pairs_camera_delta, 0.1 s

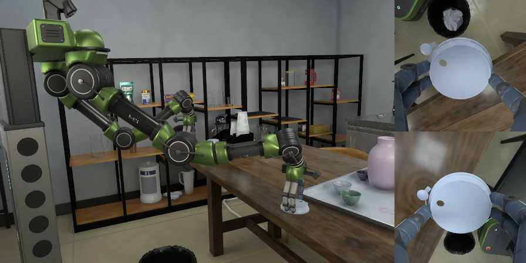R 341 246 1025, 4 98 17, -62 16 -77, 78, tips 0 -48 146, 12 47 147, -12 47 147. L -37 50 1563, 4 98 17, 31 -17 94, 77, tips 0 47 146, 12 -47 147, -12 -45 147. Base. Camera 1276, -5 -98 -17

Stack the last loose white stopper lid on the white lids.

R: position x=+0 y=+0 z=+0 grip=-15 thumb thumb_x=+0 thumb_y=+9 thumb_z=+0 index index_x=+0 index_y=-8 index_z=+0 middle middle_x=+0 middle_y=-8 middle_z=+0 | L: position x=+0 y=+0 z=+0 grip=-15 thumb thumb_x=+0 thumb_y=-9 thumb_z=+0 index index_x=+0 index_y=+9 index_z=+0 middle middle_x=+0 middle_y=+6 middle_z=+0 | base forward=-7 left=+46 turn_left=-1.8
